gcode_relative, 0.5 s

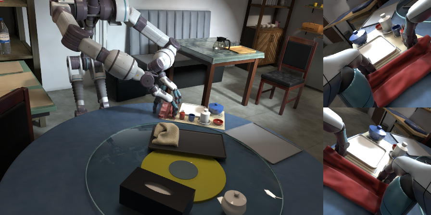R 746 235 25, -7 7 -99, 58 82 1, 96, tips 21 0 153, 30 116 155, 6 117 154. L 619 340 25, 7 -5 -100, -74 -68 -2, 96, tips 21 0 153, 30 -116 155, 6 -118 155. Base. Camera 2048 -608 794, -76 48 -43, 49 86 9

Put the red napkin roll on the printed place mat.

T1 G91 G1 X-2.3 Y-2.0 Z15.7 A0.0 B0.0 C0.0 S99.4
T1 M100 (index) -1.1 -1.0 0.0
T1 M100 (middle) -0.7 -1.3 0.8
T2 G91 G1 X-2.0 Y-1.6 Z14.9 A0.0 B0.0 C0.0 S98.8
T2 M100 (middle) -0.3 3.0 0.1
